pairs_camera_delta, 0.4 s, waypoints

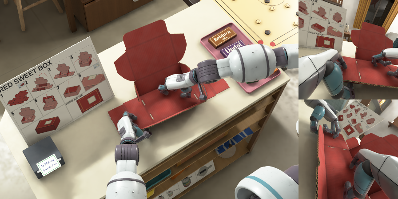R 110 -20 1894, -3 42 90, -98 -21 7, 31, tips 19 23 138, 23 95 140, 8 54 93. L -33 103 1813, 52 -5 85, 67 65 -37, 34, tips 23 -20 139, 23 -96 141, 9 -54 93. Base. Camera 1627, 1 -51 -86

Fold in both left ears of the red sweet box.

R: position x=+1 y=+9 z=+17 rotation rx=-0.3 ry=+1.8 rz=-0.9 grip=+13 thumb thumb_x=-1 thumb_y=-3 thumb_z=+1 index index_x=-2 index_y=+18 index_z=+4 | L: position x=+3 y=-53 z=+23 rotation rx=-1.1 ry=+0.3 rz=+1.7 grip=+1 thumb thumb_x=+0 thumb_y=+0 thumb_z=+0 index index_x=+0 index_y=-1 index_z=+0 middle middle_x=+0 middle_y=+0 middle_z=+0 | base forward=+0 left=+0 turn_left=+0.0
